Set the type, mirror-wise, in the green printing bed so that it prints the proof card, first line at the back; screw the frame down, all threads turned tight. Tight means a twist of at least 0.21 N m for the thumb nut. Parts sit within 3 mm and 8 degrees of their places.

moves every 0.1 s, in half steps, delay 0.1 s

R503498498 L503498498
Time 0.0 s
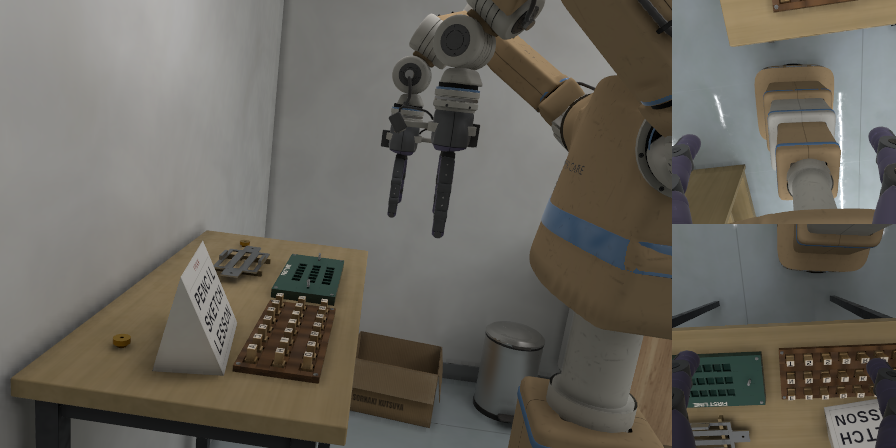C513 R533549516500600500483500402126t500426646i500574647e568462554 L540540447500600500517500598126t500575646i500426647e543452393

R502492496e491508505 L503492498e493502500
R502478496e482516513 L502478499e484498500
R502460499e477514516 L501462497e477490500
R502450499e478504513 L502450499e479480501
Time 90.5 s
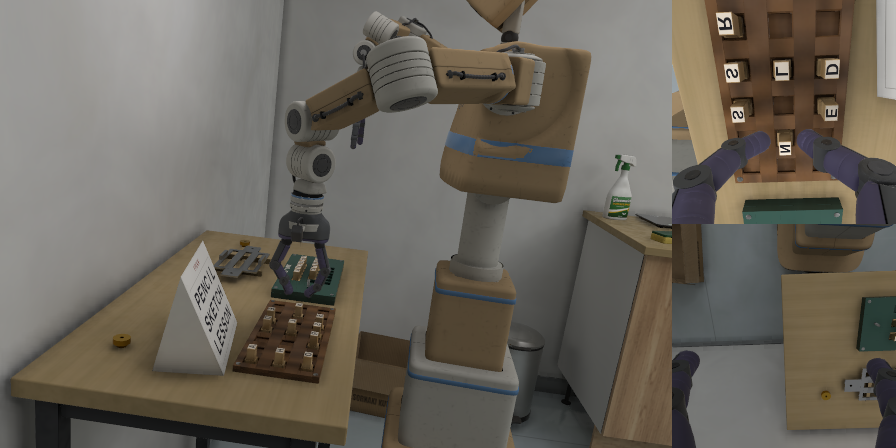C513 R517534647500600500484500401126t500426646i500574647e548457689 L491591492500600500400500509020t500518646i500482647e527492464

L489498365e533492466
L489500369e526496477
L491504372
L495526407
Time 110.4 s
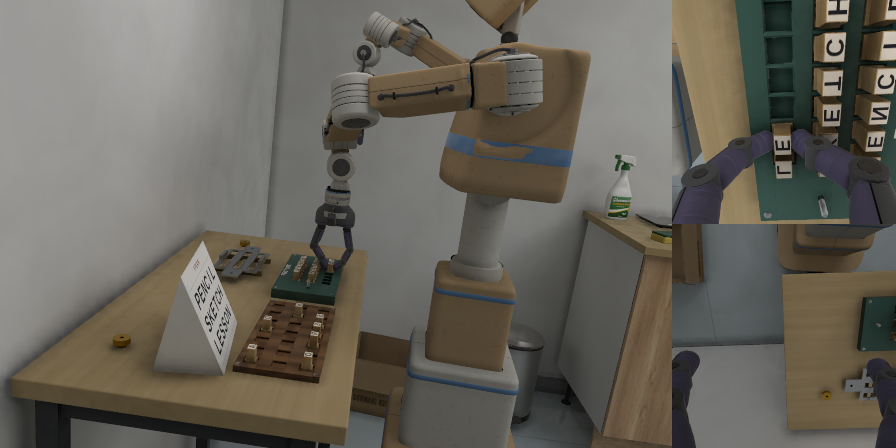C513 R517534647500600500484500401126t500426646i500574647e548457689 L506601574500600500400500509011t500513646i500486647e510505528

L503494498t500505500i500495500
L503486498i500497500
L503466493t500503500
L503448482e490462483
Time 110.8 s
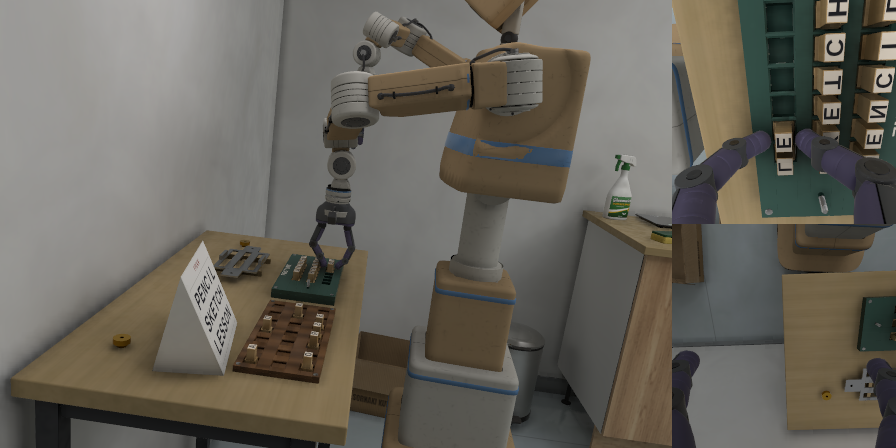C513 R517534647500600500484500401126t500426646i500574647e548457689 L507598574500600500400500509019t500518646i500482647e509503527

L499452440
L495466395
L493482364
L494492354
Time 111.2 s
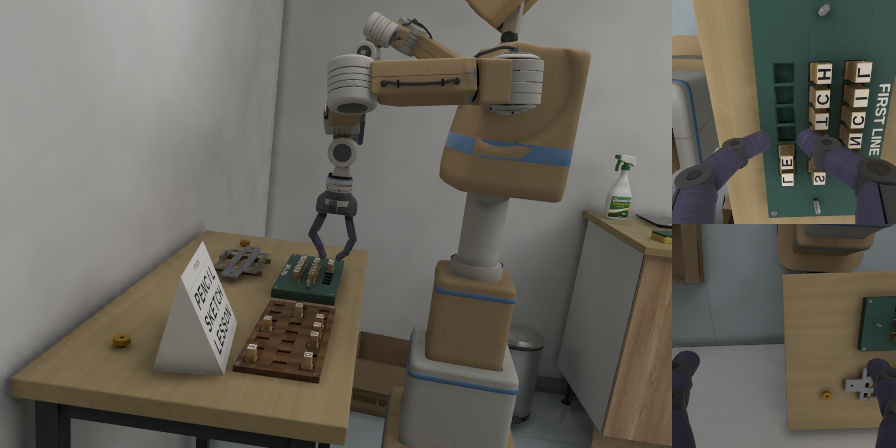C513 R517534647500600500484500401126t500426646i500574647e548457689 L506591556499600500400499509020t500519646i500482647e507497509

L495498351
L494498354
L494498354e546480379
L495498356e558484386
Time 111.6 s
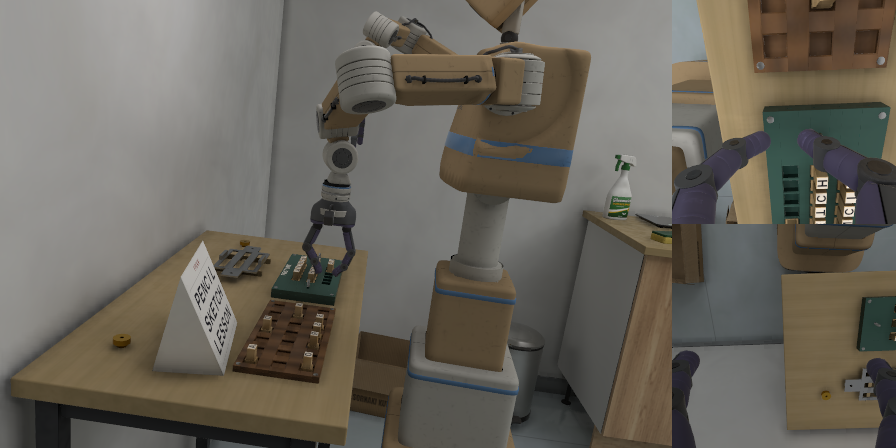C513 R517534647500600500484500401126t500426646i500574647e548457689 L504591526500600500400500509020t500519646i500482647e515494481

L493500357e565486395
L495506360
L498526399
L499546436
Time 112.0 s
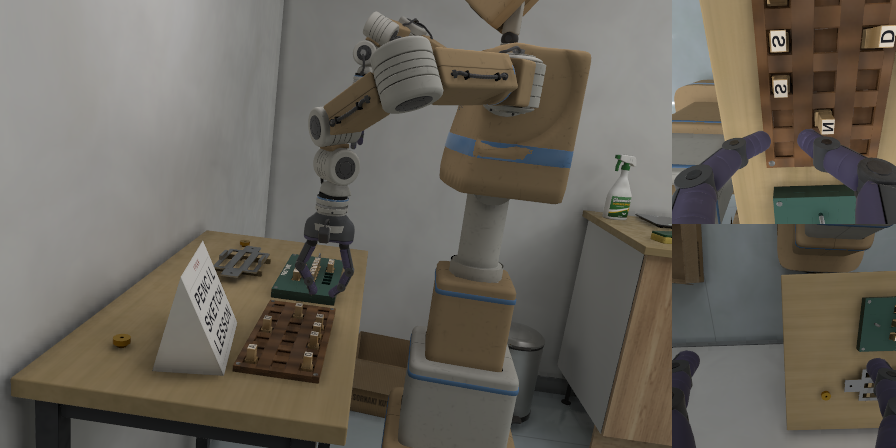C513 R517534647500600500484500401126t500426646i500574647e549457689 L503593499500600501400500509020t500519646i500482647e528493463

L500548472
L502538492
L501518502
hold
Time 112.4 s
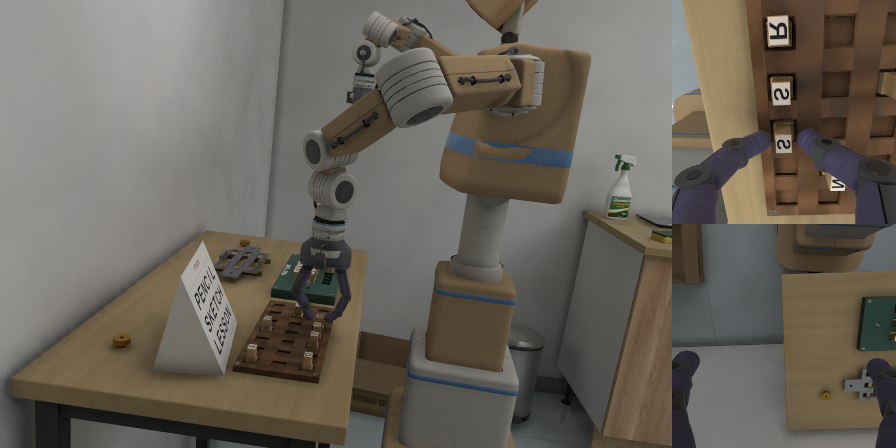C513 R517534647500600500484500401126t500426646i500574647e548457689 L502602496500600500400500509020t500519646i500482647e528497463

hold
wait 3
L502496503
L503496505
L503496505
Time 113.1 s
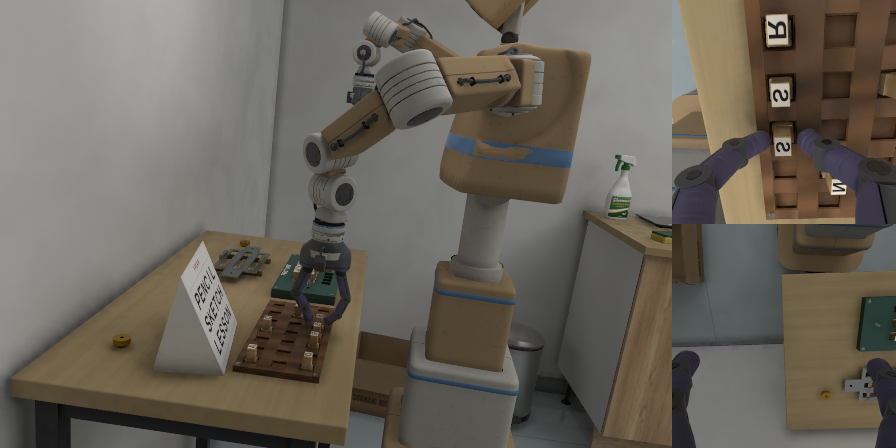C513 R517534647500600500484500401126t500426646i500574647e548457689 L502602496500600500400500509020t500519646i500482647e528497463

hold
hold
Lt500494500i500506500
hold
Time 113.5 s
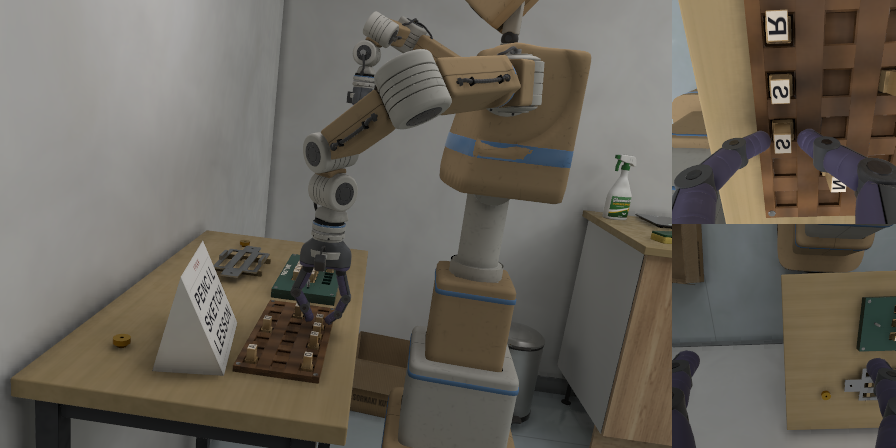C513 R517534647500600500484500401126t500426646i500574647e548457689 L502602496500600500400500509019t500518646i500483647e528497463

Lt500494500i500506500
Lt500494500i500506500
Lt500497499i500504498
Lt500496498i500507497
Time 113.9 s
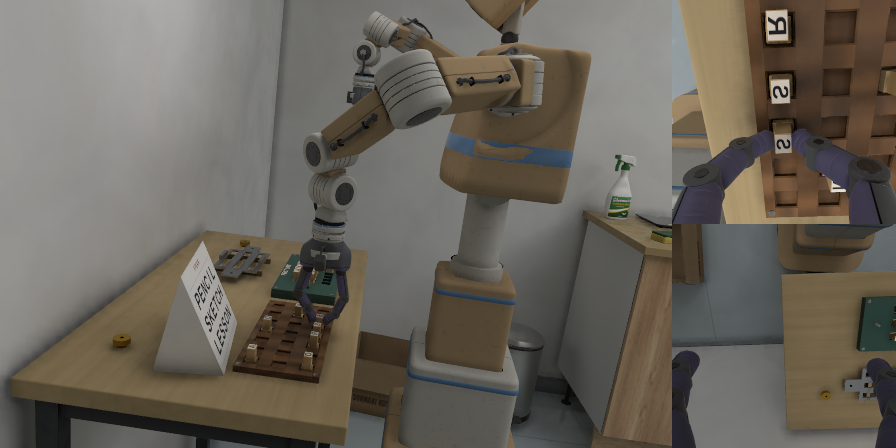C513 R517534647500600500484500401126t500426646i500574647e548457689 L502602496500600500400500509009t500513647i500486648e528497463

hold
L503498501
Li500506498
L503498501
hold
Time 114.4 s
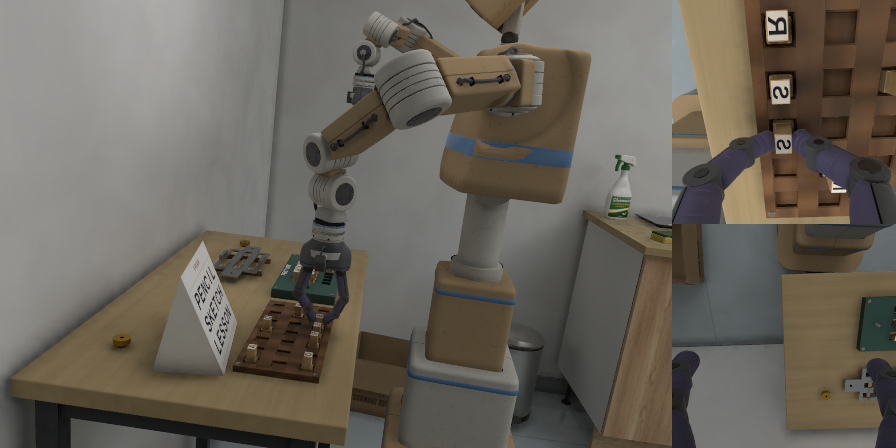C513 R517534647500600500484500401126t500426646i500574647e548457689 L502602496500600500400500509009t500513646i500487647e528497463

L504478502
L503454505
L502436531
L505434562
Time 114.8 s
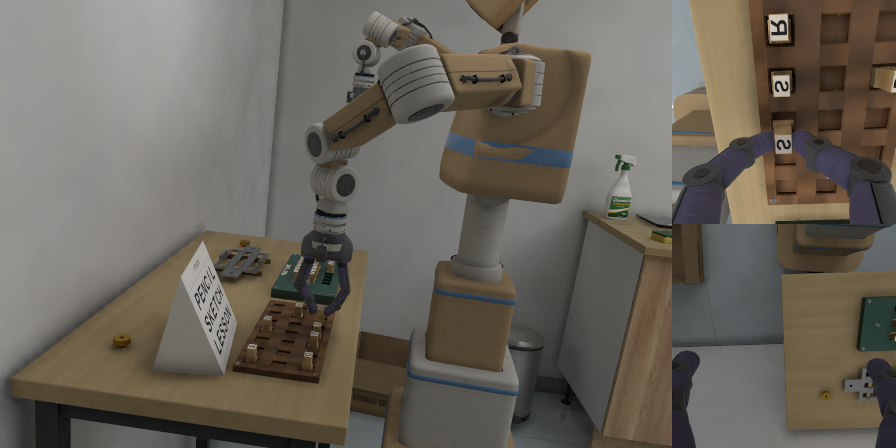C513 R517534647500600500484500401126t500426646i500574647e548457689 L503595498500600500400500509009t500513646i500487647e528494462

L506454599
L508478621e431494588
L509496632
L509498635
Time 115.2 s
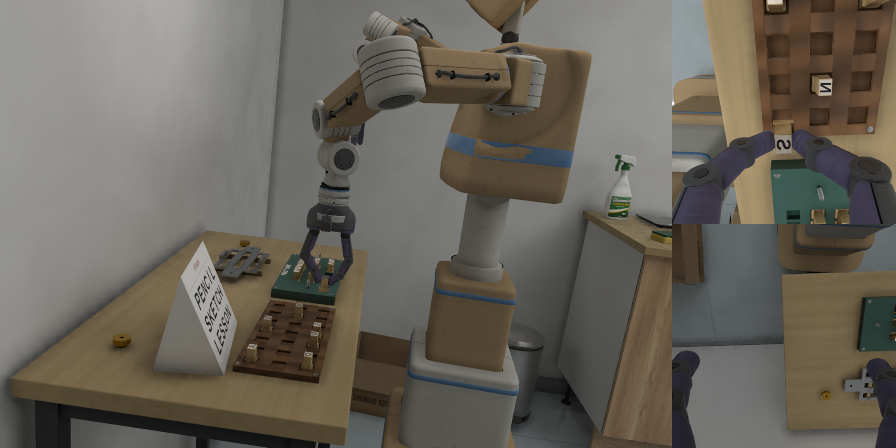C513 R517534647500600500484500401126t500426646i500574647e548457689 L503589521500600500400500509009t500513646i500487647e517492477

L509498632
L510496634
L510496634
L509498632
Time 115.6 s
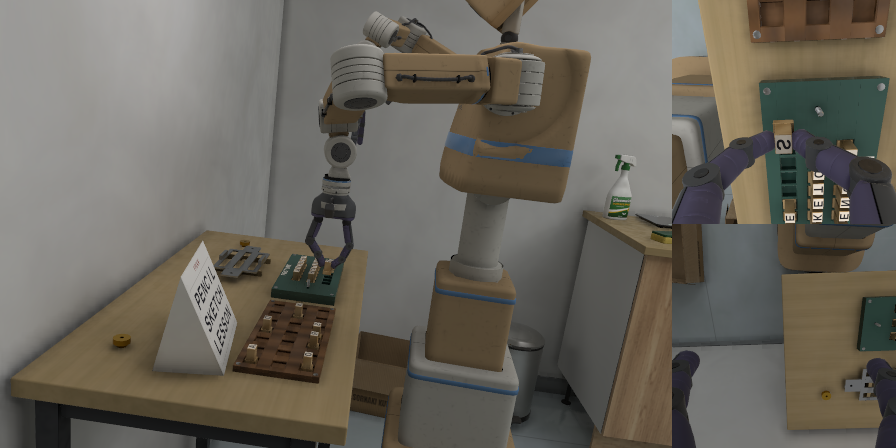C513 R517534647500600500484500401126t500426646i500574647e548457689 L505589548500600500400500509009t500513646i500487647e508495502

L507512617
L508526598
L506536560e507524570
L504538526
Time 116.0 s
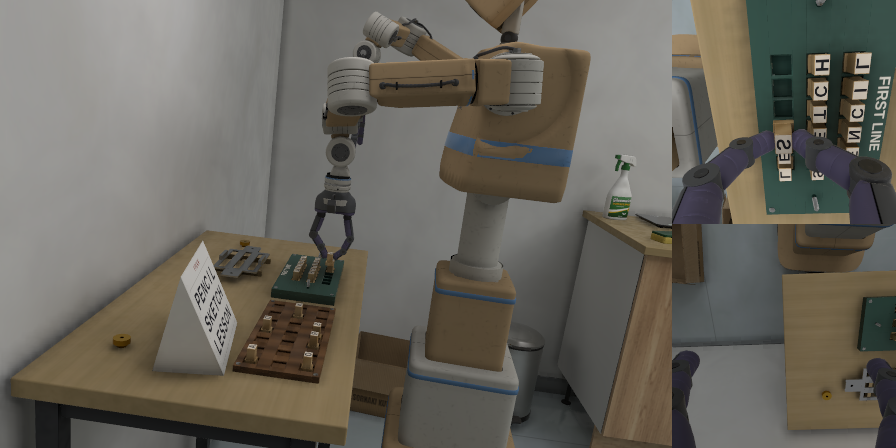C513 R517534647500600500484500401126t500426646i500574647e548457689 L506594569500600499400501509009t500513646i500487647e508499522

L502526503
hold
hold
L501496497
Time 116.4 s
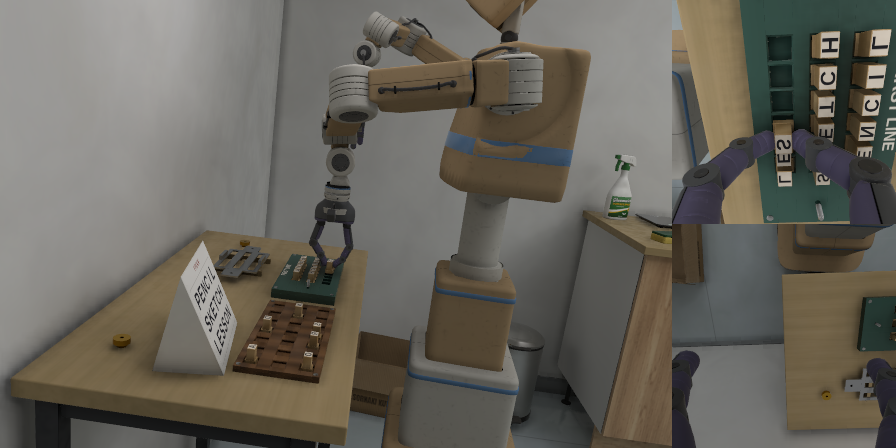C513 R517534647500600500484500401126t500426646i500574647e548456689 L506598569500600500400500509009t500513646i500487647e509501523

hold
hold
L502498496
hold
L502498496
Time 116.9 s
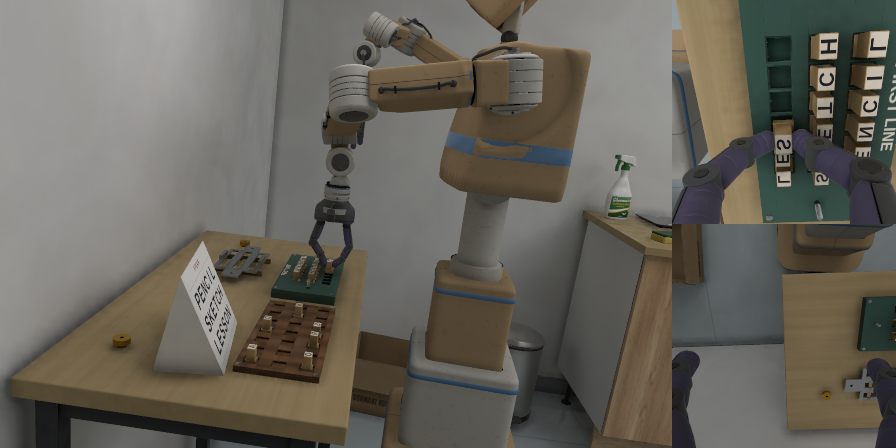C513 R517534647500600500484500401126t500426646i500574647e548456689 L506598569500600500400500509009t500513646i500487647e508501523

L502498496
hold
hold
L503500498
L503502498
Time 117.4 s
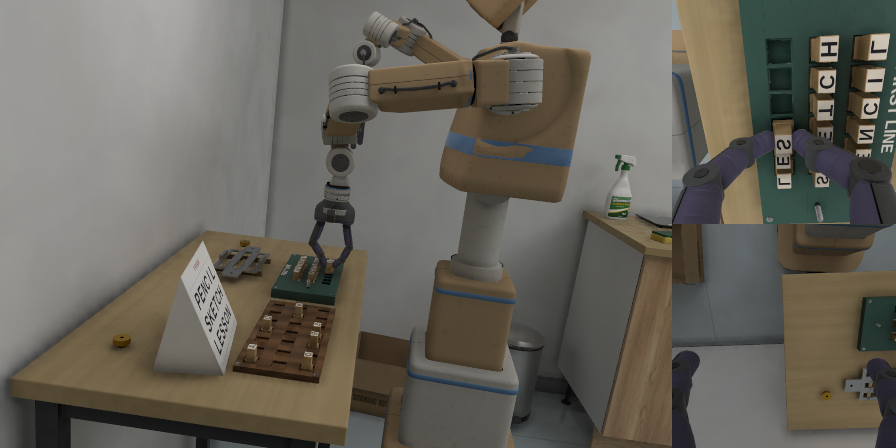C513 R517534647500600500484500401126t500426646i500574647e548456689 L506598569500600500400500509009t500513646i500487647e508501522

L503510498
L503514498
L503512498
hold
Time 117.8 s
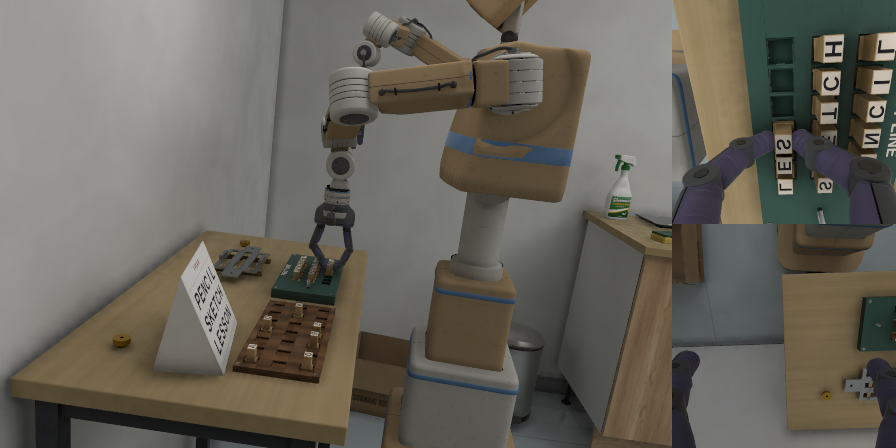C513 R517534647500600500484500401126t500426646i500574647e548456689 L506600569500600500400500509009t500513646i500487647e509503523

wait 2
Lt500498499i500503499
L502500499t500499500i500501500
Lt500502500i500498500
L503498498t500504500i500496500
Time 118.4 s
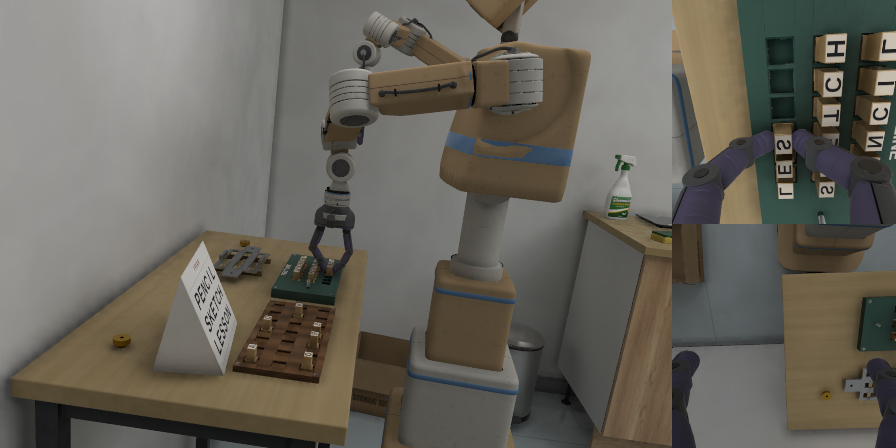C513 R517534647500600500484500401126t500426646i500574647e548456689 L506601569500600500400500509010t500513646i500486647e509503523

L503494498t500506500i500495500
L502486496
L502464492t500502500i500498500
L502446480
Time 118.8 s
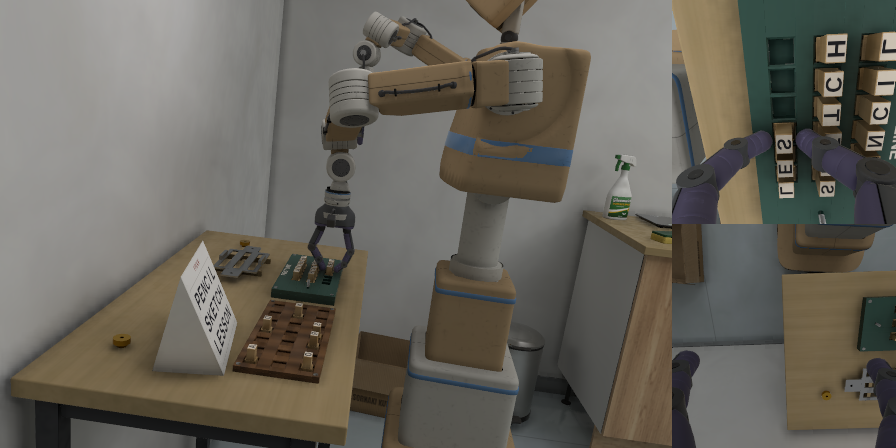C513 R517534647500600500484500401126t500426646i500574647e548457689 L506599568500600500400500509020t500519646i500482647e508501522

L500452437i500500499
L496470388
L494486359
L494494350
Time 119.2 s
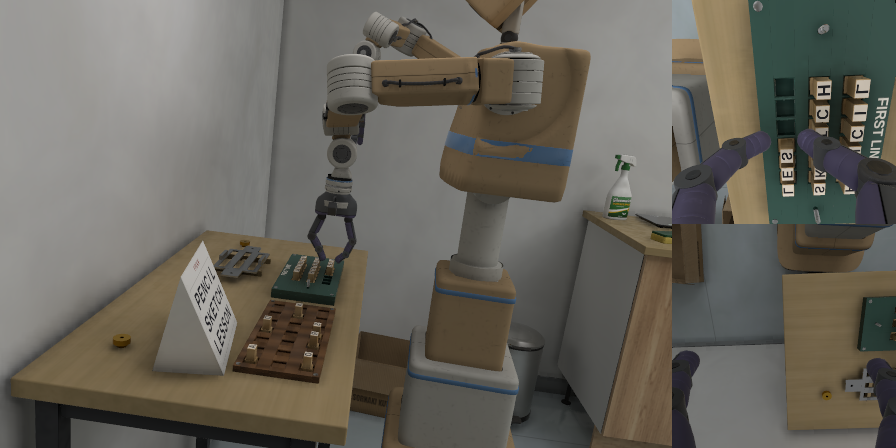C513 R517534647500600500484500401126t500426646i500574647e548456689 L505591553499600500400499509020t500519646i500482646e508496502

L494498350e536482369
L494498350
L495498349
L494498350
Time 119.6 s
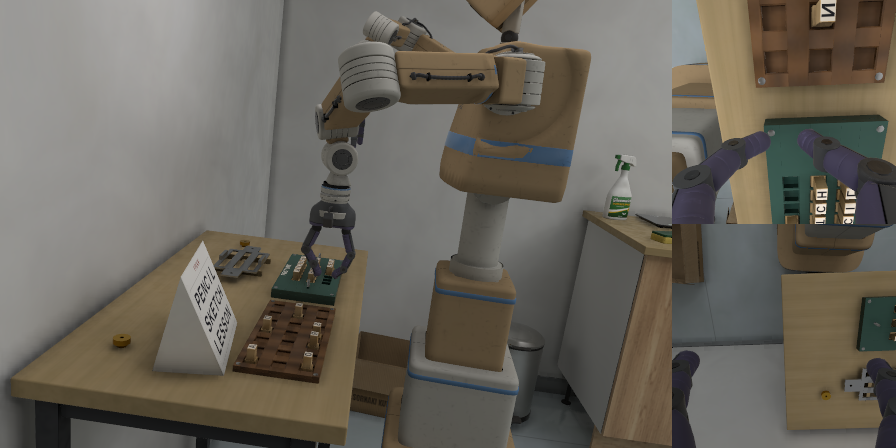C513 R517534647500600500484500401126t500426646i500574647e548456689 L504591522500600500400500509020t500519646i500482646e518493475

L494498350
L494504359
L497524390
L497546429
